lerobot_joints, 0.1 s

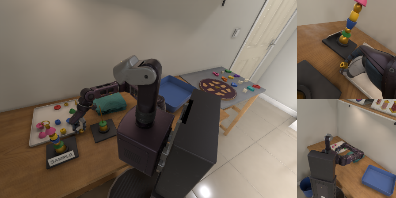R joints 73 40 -77 112 92 -58 6, 414 10 30, -27 12 -96, 40 92 0, 11, tips 13 22 104, 13 54 105, 6 38 53, -9 35 48, -18 35 43. Torso joints 528. Base. Camera -62 280 656, 28 -72 -63, -90 -43 10
{"j1.pos": 73.5, "j2.pos": 39.6, "j3.pos": -77.1, "j4.pos": 111.7, "j5.pos": 91.9, "j6.pos": -58.5, "j7.pos": 6.4, "grip.pos": 14, "thumb_x.pos": 12.8, "thumb_y.pos": 22.5, "thumb_z.pos": 104.5, "index_x.pos": 12.6, "index_y.pos": 54.2, "index_z.pos": 105.3, "middle_x.pos": 5.8, "middle_y.pos": 37.7, "middle_z.pos": 53.3, "ring_x.pos": -8.7, "ring_y.pos": 35.5, "ring_z.pos": 47.9, "little_x.pos": -18.2, "little_y.pos": 34.9, "little_z.pos": 43.4, "t1.pos": 528.5, "forward.pos": 0.0, "left.pos": 0.0, "turn_left.pos": 0.0}

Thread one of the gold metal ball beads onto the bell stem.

{"j1.pos": 74.0, "j2.pos": 39.4, "j3.pos": -76.8, "j4.pos": 111.3, "j5.pos": 92.6, "j6.pos": -59.0, "j7.pos": 6.3, "grip.pos": 0, "thumb_x.pos": 13.6, "thumb_y.pos": 31.3, "thumb_z.pos": 102.5, "index_x.pos": 13.7, "index_y.pos": 45.9, "index_z.pos": 103.2, "middle_x.pos": 5.7, "middle_y.pos": 37.3, "middle_z.pos": 53.6, "ring_x.pos": -9.1, "ring_y.pos": 35.8, "ring_z.pos": 47.5, "little_x.pos": -18.0, "little_y.pos": 35.2, "little_z.pos": 43.5, "t1.pos": 528.5, "forward.pos": -0.1, "left.pos": 0.0, "turn_left.pos": 0.0}
